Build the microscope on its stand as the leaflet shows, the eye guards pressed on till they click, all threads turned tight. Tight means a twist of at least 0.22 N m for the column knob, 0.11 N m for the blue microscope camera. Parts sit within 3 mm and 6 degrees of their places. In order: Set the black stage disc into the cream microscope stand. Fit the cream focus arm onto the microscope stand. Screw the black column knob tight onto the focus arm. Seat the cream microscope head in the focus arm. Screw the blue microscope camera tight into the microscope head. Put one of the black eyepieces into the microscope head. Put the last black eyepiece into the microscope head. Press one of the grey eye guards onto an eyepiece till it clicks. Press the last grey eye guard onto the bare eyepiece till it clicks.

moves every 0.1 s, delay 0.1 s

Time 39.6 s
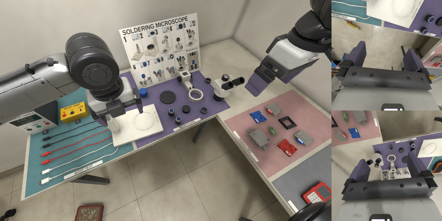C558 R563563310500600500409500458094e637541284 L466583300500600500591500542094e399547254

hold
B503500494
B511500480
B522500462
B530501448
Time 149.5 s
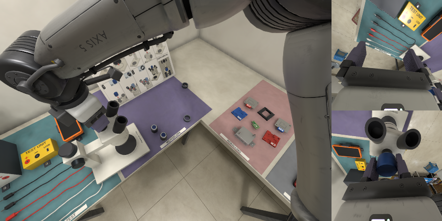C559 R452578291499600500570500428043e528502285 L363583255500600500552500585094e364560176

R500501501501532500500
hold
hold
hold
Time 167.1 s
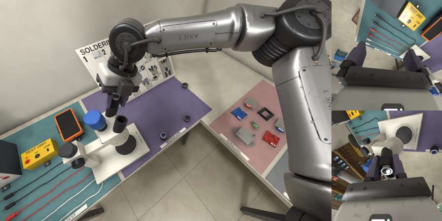C559 R460578306457586473573551545037e562536318 L363583255500600500552500585094e364560176

hold
R500499500
R502496501
R504492502
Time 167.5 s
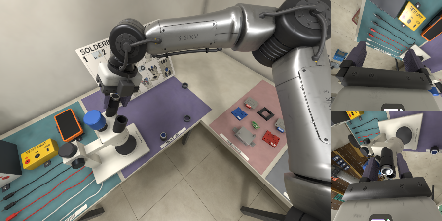C559 R460578306457586473573551545047e562536318 L363583255500600500552500585094e364560176

R508487504
R513481504501499499503
R522477501502498498500
R529477498503496497500e522484492
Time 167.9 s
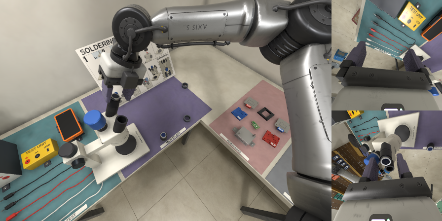C559 R465571307458587474573550546047e565534317 L363583255500600500552500585094e364560176

R533486495505495494500e523485492
R534498492506494493500e521491494
R528516492506493493500
R522533495507493492500
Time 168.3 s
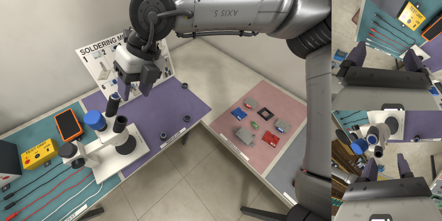C559 R479568304467592478573540556050e575528314 L363583255500600500552500585094e364560176

R517544496507493492500
R515549497507493493500
R514551497507493493500e496511505
R514551497507493492500e493510505
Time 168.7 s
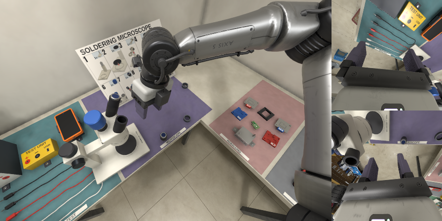C559 R487587303480597485570525567050e577532316 L363583255500600500552500585094e364560176

R513551497507493492500e490512506
R513551498507493493500e488513506
R513550498507494493500e487513506
R512547498506494493500e485514506
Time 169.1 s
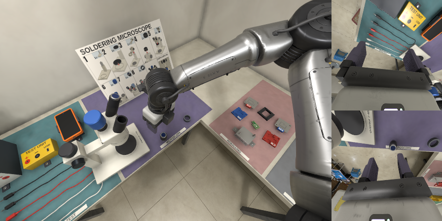C559 R493610302492599494565510576050e573537318 L363583255500600500552500585094e364560176

R510540498504495495500e485513504
R506531499503497497500e490513504
R503520499502499498500e493509503
R502510500501499499500
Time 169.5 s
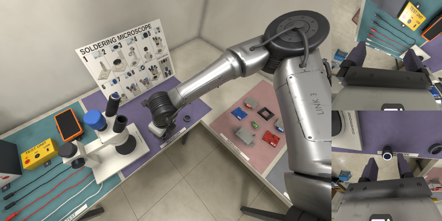C559 R496626301499600499560501580050e568543321 L363583255500600500552500585094e364560176

R501504500
hold
hold
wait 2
R500503500
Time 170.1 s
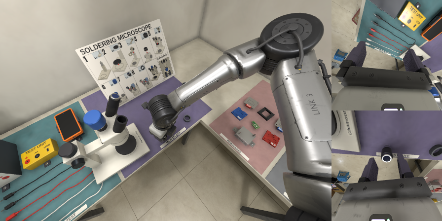C559 R497627301500600500560500580050e567544321 L363583255500600500552500585094e364560176

R500506500
R499512500
R499517500
R500518500
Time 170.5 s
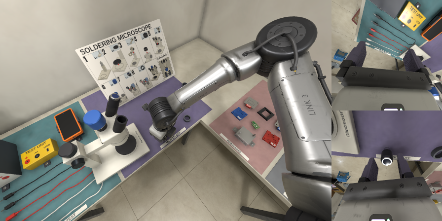C559 R496631301500600500560500580050e566546321 L363583255500600500552500585094e364560176

R500515501501501500460
R500510500501501500460
R500505500500500500460
hold
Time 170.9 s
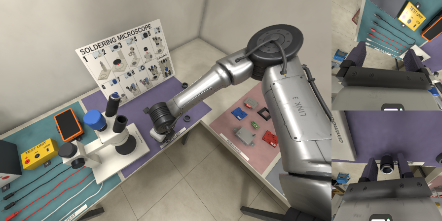C559 R496637301500600501560500580050e564550322 L363583255500600500552500585094e364560176

hold
R500500500500500500460
hold
hold
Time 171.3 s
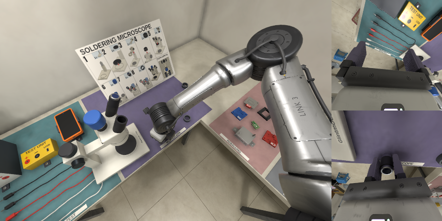C559 R496637301500600500560500580030e564551322 L363583255500600500552500585094e364560176

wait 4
R500496500
R500491500
R499482500499499501500
R497473499499499503500e509484496
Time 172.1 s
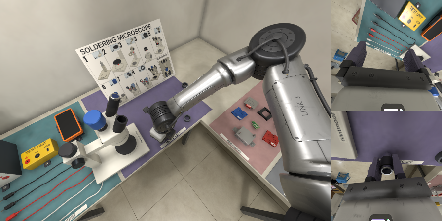C559 R496633301499600500560501580029e566548322 L363583255500600500552500585094e364560176

R495463499497498505500e512480494
R492456499496497506500
R491452498496497508500
R490451497495497509500
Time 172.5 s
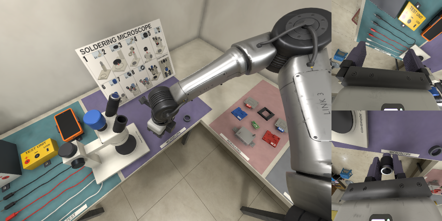C559 R494617300492600496557508582029e570542320 L363583255500600500552500585094e364560176

R490450497494497509500
R490450498495496509500
R490450498495496509500e513488494
R490450498495497509500e511489494
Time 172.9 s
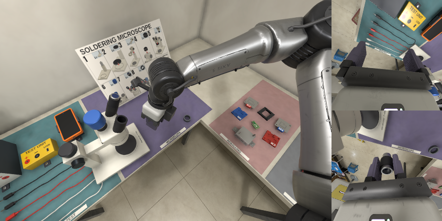C559 R489592299477596486549524584029e579535317 L363583255500600500552500585094e364560176

R489451497495497509500e508491495
R487455497495496509500e503493497
R481463496495496509500e495497500
R475474495495497509500e487499502
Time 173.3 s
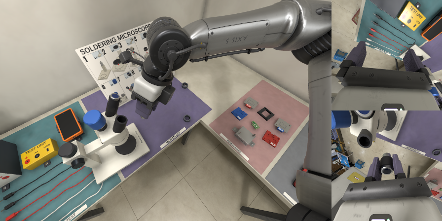C559 R484575298466592479542535584029e581532315 L363583255500600500552500585094e364560176

R473488494496498507500e483501503
R476498494497498505500e482502503
R484503495498499503500e488504503
R492503497
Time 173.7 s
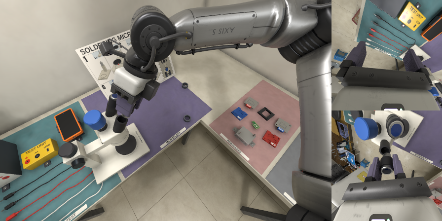C559 R473570295459587472535543583029e573533317 L363583255500600500552500585094e364560176

hold
R500501500
hold
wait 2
R499502500500500501500
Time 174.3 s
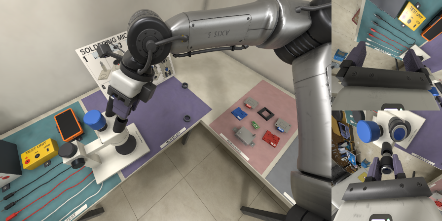C559 R472571295458587472535543583029e573533317 L363583255500600500552500585094e364560176

R498503500
R497505499
R496507497
R496509497
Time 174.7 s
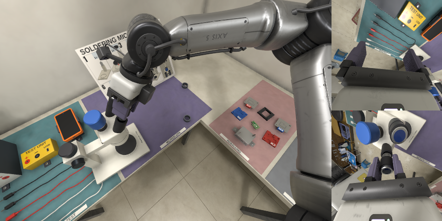C559 R471573295458586472535544583029e572534317 L363583255500600500552500585094e364560176

R495510497
R495510497
R496508497
R497505498
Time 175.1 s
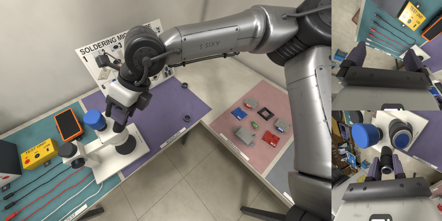C559 R469577293458586472535544583029e570535318 L363583255500600500552500585094e364560176

R498503499
R499502500
hold
hold
R499501500
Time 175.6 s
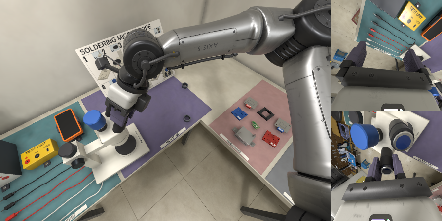C559 R469578293458586472535543583029e569536318 L363583255500600500552500585094e364560176

R499501500500500500518
R499500500
hold
hold
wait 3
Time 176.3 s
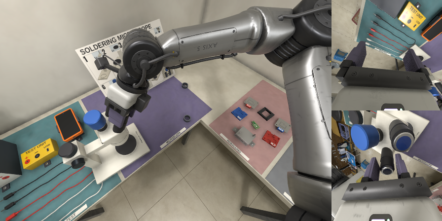C559 R469578293458586472535543583045e569535318 L363583255500600500552500585094e364560176

hold
R501500500
R502497501
R504493503
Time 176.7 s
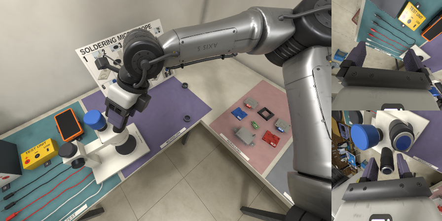C559 R469578293458586472535544583047e569536318 L363583255500600500552500585094e364560176

R508485506
R513479508501500499506
R521476513502499498500
R527478516503499496500
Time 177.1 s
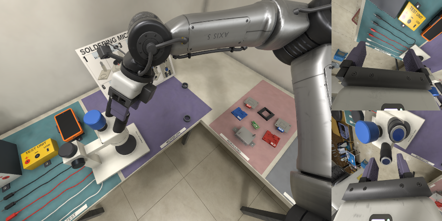C559 R473570296459587473535542584047e573534317 L363583255500600500552500585094e364560176

R531491519504499495500e524494494
R532506519504499494500
R531524518505499493500
R529537517505499492500
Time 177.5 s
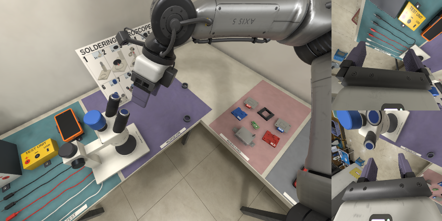C559 R487569304466591478537535586053e583532315 L363583255500600500552500585094e364560176

R528544517505499492500
R528546517505499493500
R528546516505498493500e516515500
R528546516505498493500
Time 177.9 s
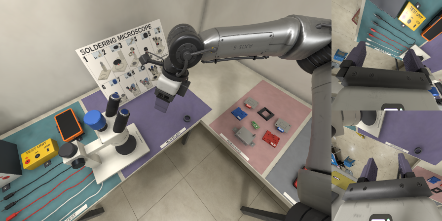C559 R499588311477596484538524589053e591540316 L363583255500600500552500585094e364560176

R527545517505499493500
R527546517505499493500
R527546516505498493500
R528546516505499493500e509515500
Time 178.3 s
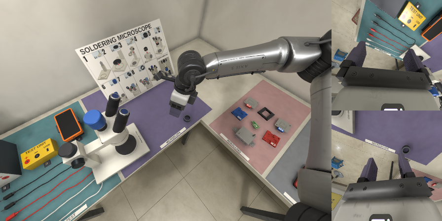C559 R512608319487599491538513591053e597547316 L363583255500600500552500585094e364560176

R527545516505499493500e507513500
R524543515505499494500
R519537512504499495500
R513529508503499496500
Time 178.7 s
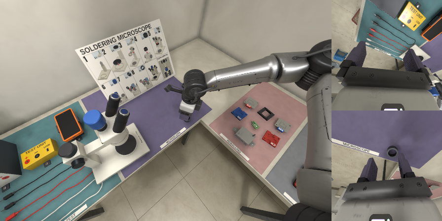C559 R523628325497600498537503593053e600554316 L363583255500600500552500585094e364560176

R507519504
R502510502
R501504501
hold
